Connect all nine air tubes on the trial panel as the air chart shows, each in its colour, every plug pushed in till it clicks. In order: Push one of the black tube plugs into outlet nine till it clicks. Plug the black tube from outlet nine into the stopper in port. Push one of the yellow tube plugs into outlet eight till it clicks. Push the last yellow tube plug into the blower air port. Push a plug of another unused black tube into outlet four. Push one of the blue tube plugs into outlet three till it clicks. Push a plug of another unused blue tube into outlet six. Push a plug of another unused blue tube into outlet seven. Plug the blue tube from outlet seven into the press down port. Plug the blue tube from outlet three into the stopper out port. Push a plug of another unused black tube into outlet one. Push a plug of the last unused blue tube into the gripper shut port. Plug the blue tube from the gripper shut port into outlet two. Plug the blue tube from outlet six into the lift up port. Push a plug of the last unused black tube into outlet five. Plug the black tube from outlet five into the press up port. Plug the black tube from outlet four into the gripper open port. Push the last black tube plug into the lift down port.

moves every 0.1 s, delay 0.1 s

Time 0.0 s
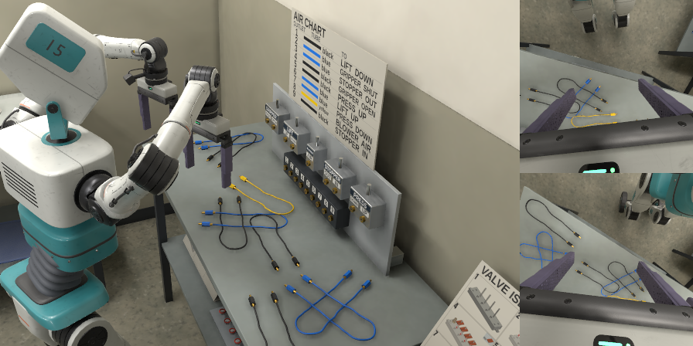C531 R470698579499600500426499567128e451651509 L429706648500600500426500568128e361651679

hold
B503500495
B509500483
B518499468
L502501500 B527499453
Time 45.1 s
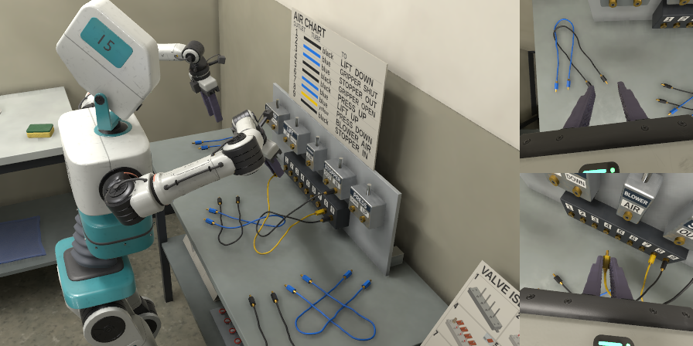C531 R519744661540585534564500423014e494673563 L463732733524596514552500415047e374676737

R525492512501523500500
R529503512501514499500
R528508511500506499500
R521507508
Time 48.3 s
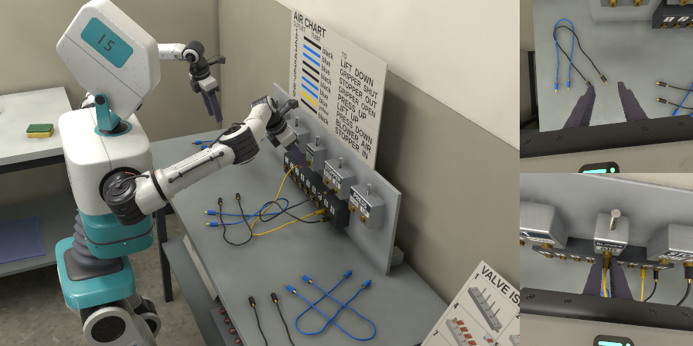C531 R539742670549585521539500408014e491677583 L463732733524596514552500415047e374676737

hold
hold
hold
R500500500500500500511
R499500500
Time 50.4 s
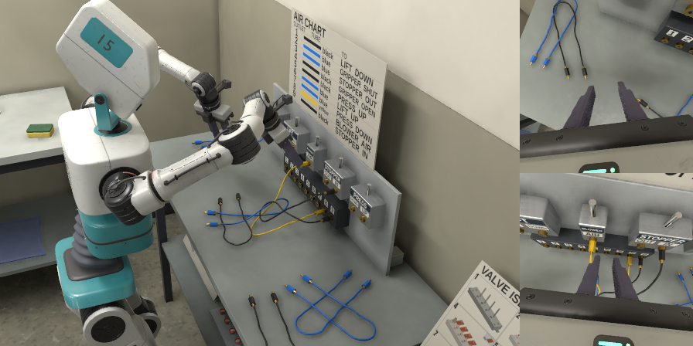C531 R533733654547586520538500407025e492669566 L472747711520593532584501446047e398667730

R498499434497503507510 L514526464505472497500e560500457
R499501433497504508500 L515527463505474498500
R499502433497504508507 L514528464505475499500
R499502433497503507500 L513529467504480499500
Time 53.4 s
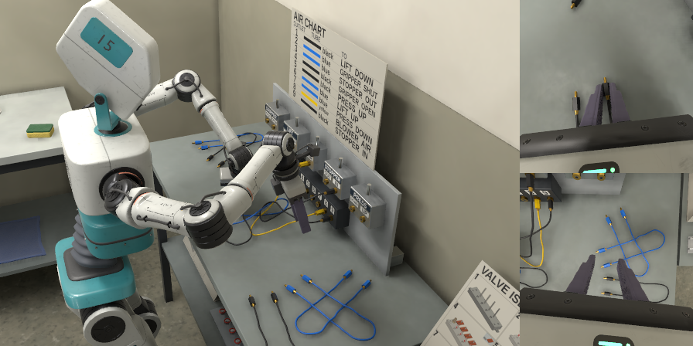C531 R533732572527596508527501404045e478681503 L484784684494586550599499513015e444685695

L501480500500502500500
L504468499500509500500
L508462497500517501500
L516465494501523501500
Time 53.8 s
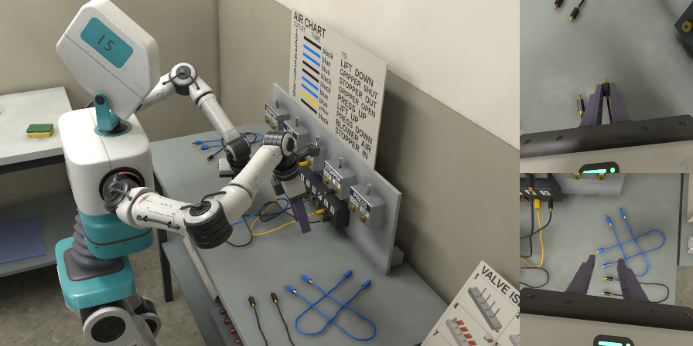C531 R533732572527596508527501404045e478681503 L486774683499586550600499503015e442680696

L523473491501528500500
L529482489501530500500
L531490489501531500500
L533495488501531499500e496496504
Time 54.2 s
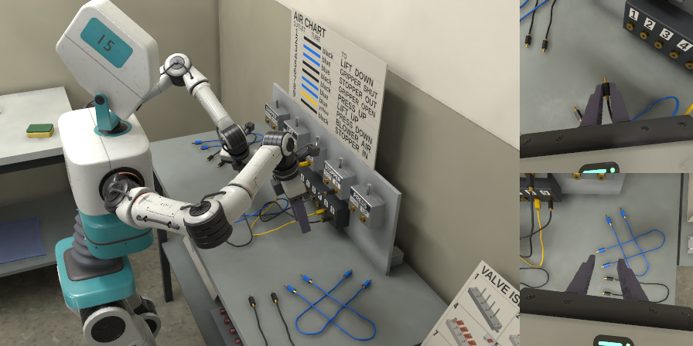C531 R533732572527596508527501404045e478681503 L496763679519586548592501462015e438672697

L533499488500531499500e496498506
L534501489500531499500
L535504490500530499500
L536509494500528499500
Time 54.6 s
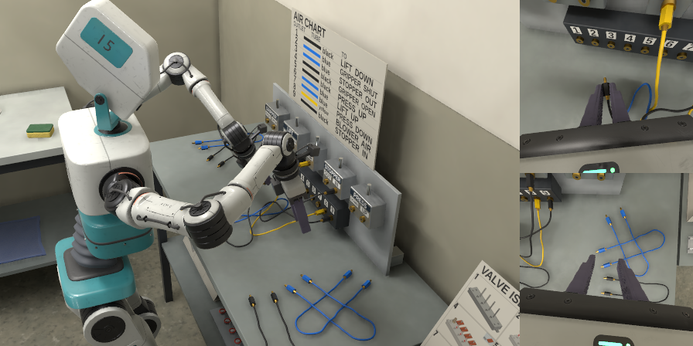C531 R533732572527596508527501404045e478681503 L511763675539585534565501424015e437672699

L535514499500524499500
L533515506500515499500
L529513510500507499500
L521508508
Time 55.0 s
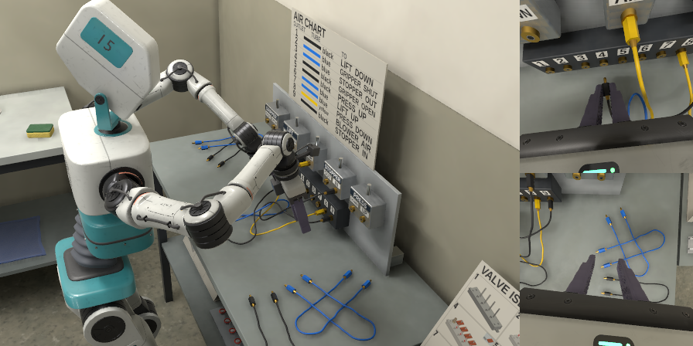C531 R533732572527596508527501404045e478681503 L526768676548585522540501408015e438680703

L513503506
L506500503
hold
hold
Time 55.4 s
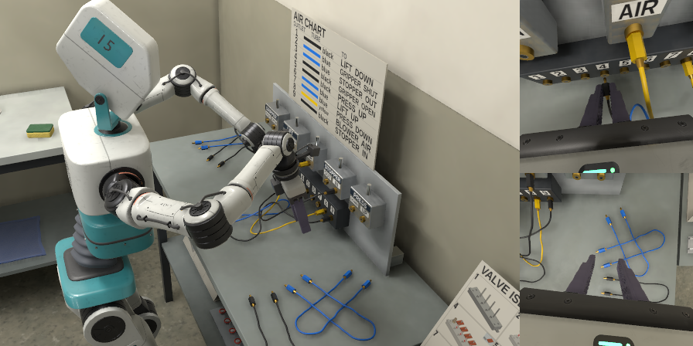C531 R533732572527596508527501404045e478681503 L531769678549585521539500408015e440683702

L500500500
hold
hold
L501500500
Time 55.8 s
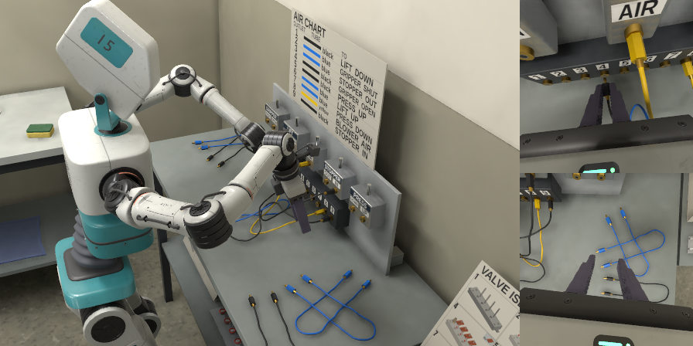C531 R533732572527596508527501404045e478681503 L531769678549585521539500408015e440683702

L502501500
L504501501
L506500502
L507499503
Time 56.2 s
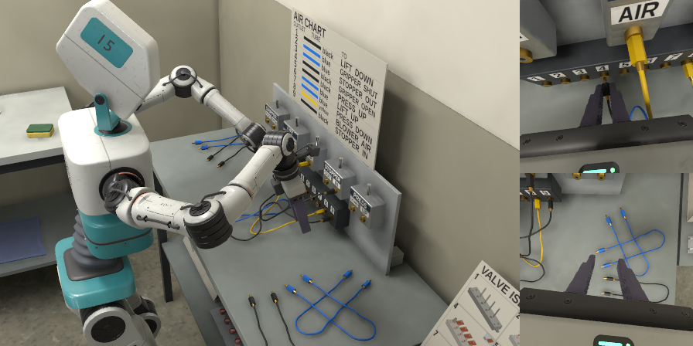C531 R533732572527596508527501404045e478681503 L532770678549585521539500408015e440684701

L508500504
L510500504
L510500504
L510501505500501499500
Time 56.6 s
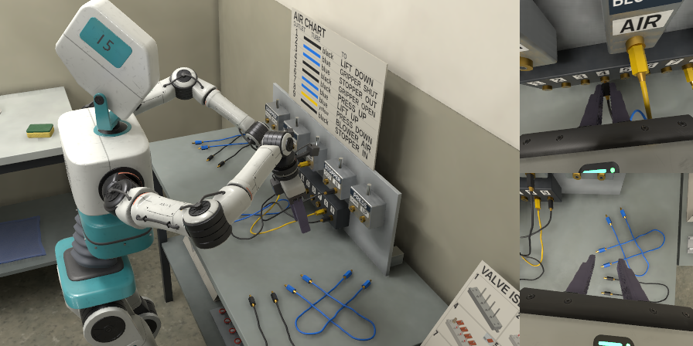C531 R533732572527596508527501404045e478681503 L534769679548585521540501408015e441685700

L511501505
hold
hold
L503500501e499496500
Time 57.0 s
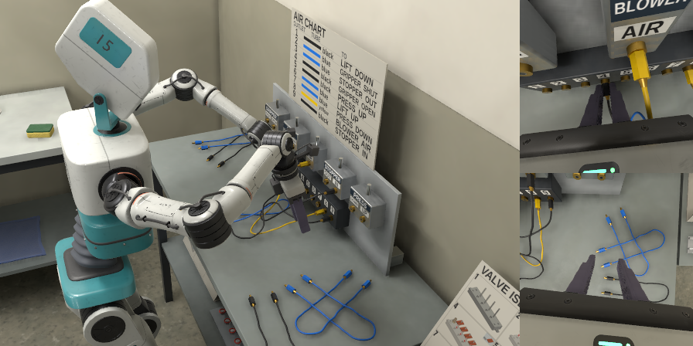C531 R533732572527596508527501404045e478681503 L535769680547586520539501408015e442686700

L498500500e498493501
L498500499
L498500499
hold
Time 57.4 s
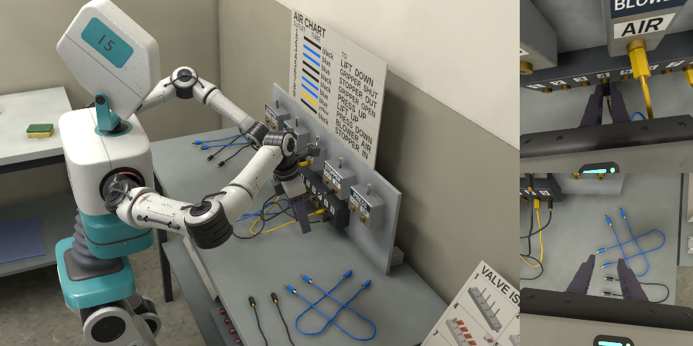C531 R533732572527596508527501404045e478681503 L535770680549585521539500408015e441685700

hold
R495502506500497500500 L498500499500500500510
R490505513500493500500 L499500499
R482508523500487499500
R476511531501481498500
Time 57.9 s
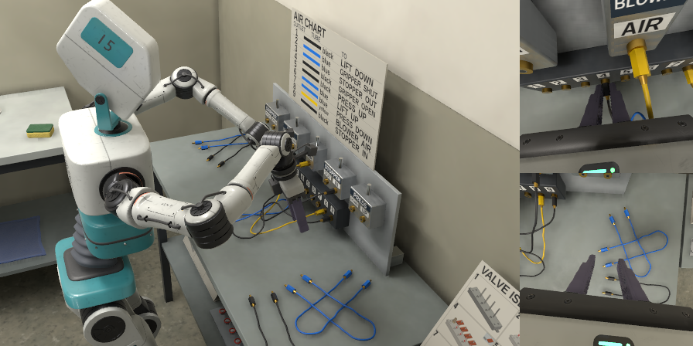C531 R531733575526596509532500405045e478681504 L535770680549585521539500408015e441685700

R474513534501476498500 L499500500
R474513534501474498500e503499503 L499499500
R475512533502472498500 L495493499
R476511532502471499500 L488484499
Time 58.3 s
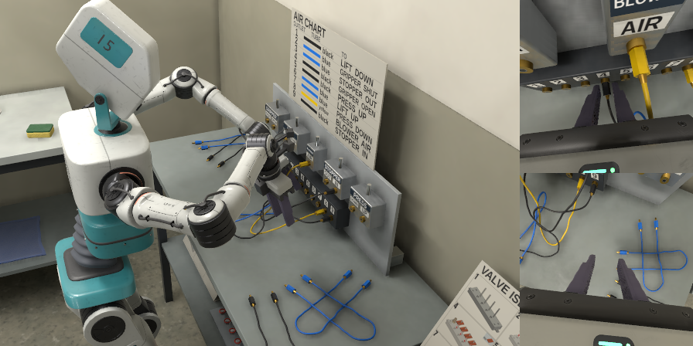C531 R520739589525595519562500421045e480681505 L535769679549585521539500408025e441684700

R476512531502471499500 L476473506499499501500
R477511530503470499500 L464468516499499502500
R477510529503470499500 L456469527499498503500
R478510528503470499500 L453473534498497505504
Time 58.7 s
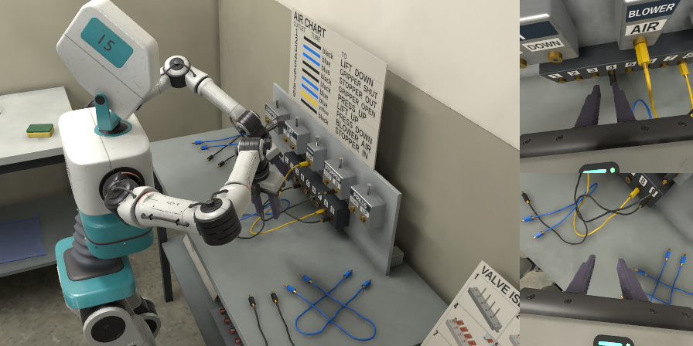C531 R509744602515594531590500456045e483683508 L525759682548585521539500408025e433676708

R478511529503469500500e510502513 L454477538497497507500e459484532
R479511528503469500500e512501517 L454480540497496508511
R479510528503470500500 L454482541497496508500
R478510528503470501500 L454482541497496507507
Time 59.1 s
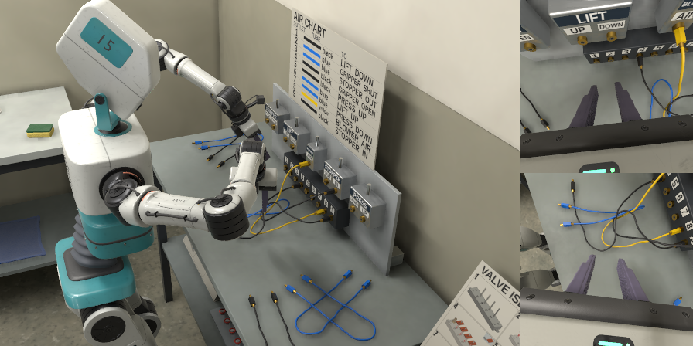C531 R499748614500592538600500501045e487684515 L504748697541589519544500410036e414668722

R478510528503469501500 L454482542497496507500
R479510527503469501500 L454482542497496508503
R478511528503470501500 L454483542497496507500
R478511528503470501500 L456483541497496506500e457507513
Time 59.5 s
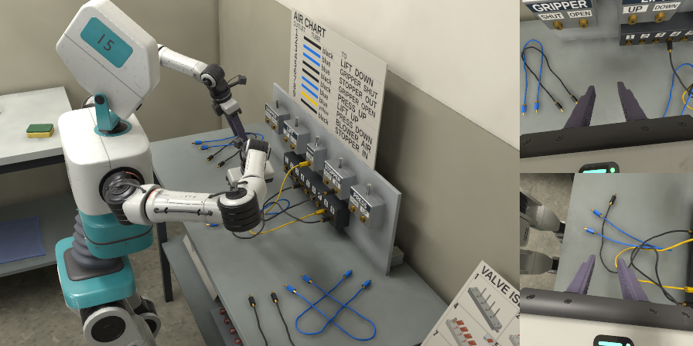C531 R489753626480591537589500546045e494687527 L484740715531593517549499413046e394669732

R477511529502470501500 L460485536498497505500
R477511530502471502500e511510548 L467487529499498504500
R477513531502471502500e507510550 L477492521
R476514531502472502500 L487495514
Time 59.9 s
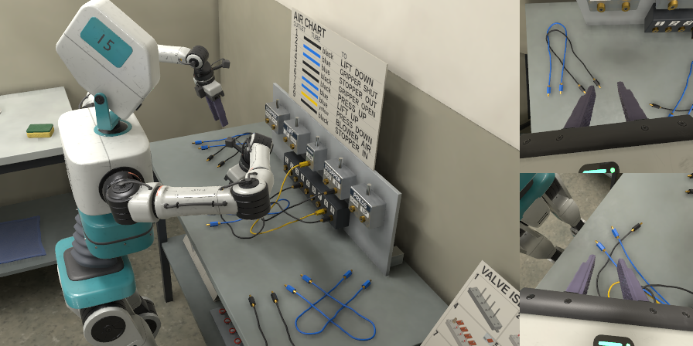C531 R479758639463589527559500580045e500692546 L466733729525596515552499415046e376674736

R475516532501474502500 L494498506
R475517533501476501500 L498498502500500501500
R478520528501479501500
R483520522501484501500
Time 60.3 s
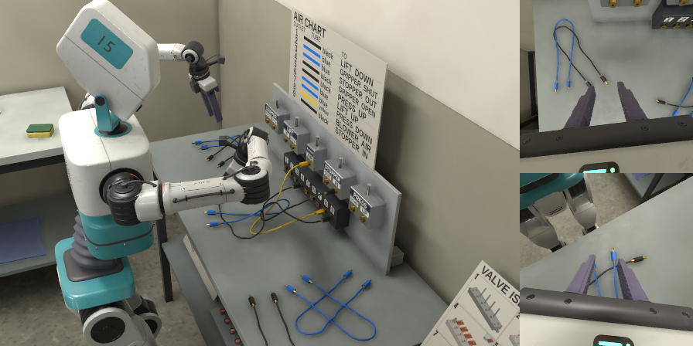C531 R467765653452587511522500597045e499699571 L463732733524596515552500415046e373676737

R490518513501492500500
R496514505
R500508501500500500500
hold
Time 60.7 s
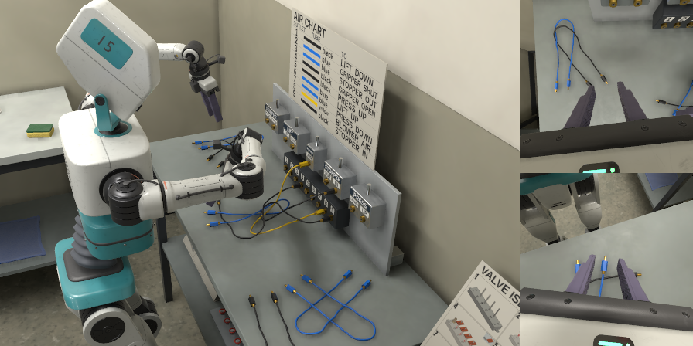C531 R462772659450587504507500600045e495704582 L463732733524596514552500415046e373676737

hold
hold
R501506500501500499477
R501513500
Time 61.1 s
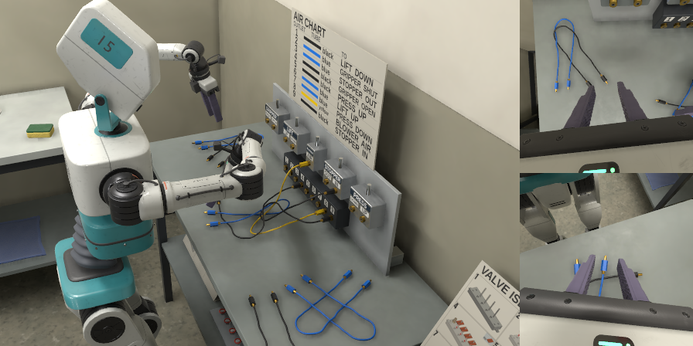C531 R462773659450586504507500600045e495705582 L463732733524596515552500415046e373676737

R501520499
R501523499
R500519500
R500513500
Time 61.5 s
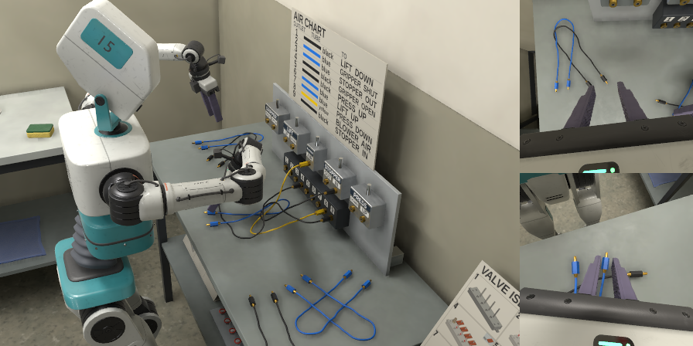C531 R463781659450587504507499600022e495709582 L463732733524596514552500415046e373676737

R500506500
hold
hold
R500500500500500500478
hold
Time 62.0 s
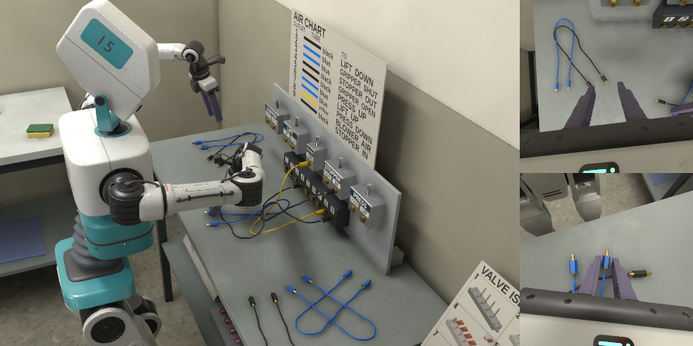C531 R463784659450587504507499600022e495711583 L463732733524596514552500415046e373676737

hold
hold
hold
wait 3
R500491500
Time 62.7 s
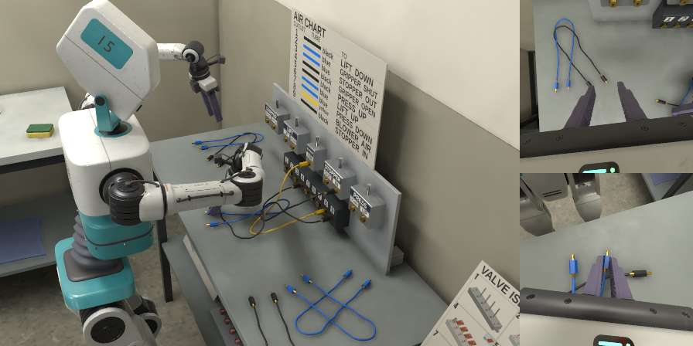C531 R463784659450587504507499600014e495711583 L463732733524596514552500415046e373676737

R501481501500501500500
R504471502499510500500e504481492
R508466503498519501500e507476483
R514469505499526501500
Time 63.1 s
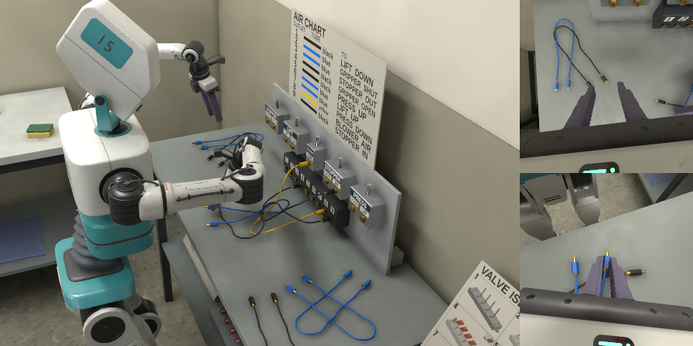C531 R463777659451587507513500599014e496706581 L463732733524596514552500415046e373675737

R519477508498530502500
R523482510498532502500
R524488510498532502500
R524492510499533502500
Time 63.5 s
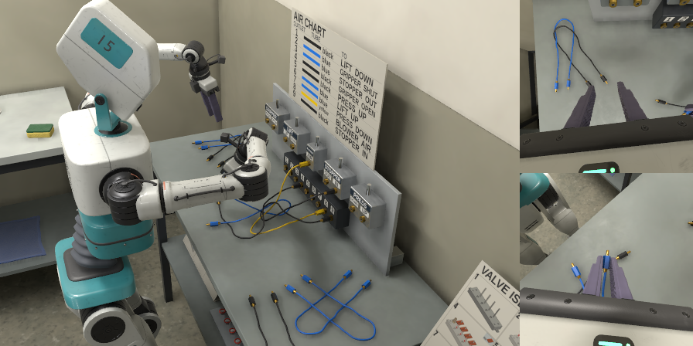C531 R471766663456586525554503584014e499698572 L463732733524596514552500415046e373675737

R524494510499533502500
R524496510500533502500e500483488
R524497510500534502500
R523499510500534503500
